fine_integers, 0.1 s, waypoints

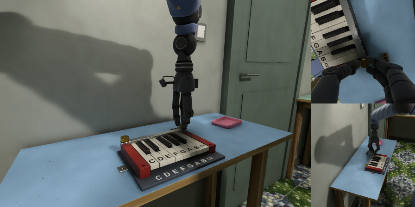R 334 -726 869, 0 0 -100, -22 -98 0, 12, tips 0 -17 176, 15 15 177, -15 19 179. Base. Camera 608 -241 1047, -33 -92 -20, -94 34 -1
33357,-72569,86895,-31206,3473,-27,1193,0,-1724,17638,1517,1518,17681,-1517,1920,17884,0,0,0

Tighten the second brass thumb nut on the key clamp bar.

33191,-72587,86731,-30952,5235,-8,1409,0,-1891,17644,1517,1713,17700,-1517,2121,17897,2,3,-2
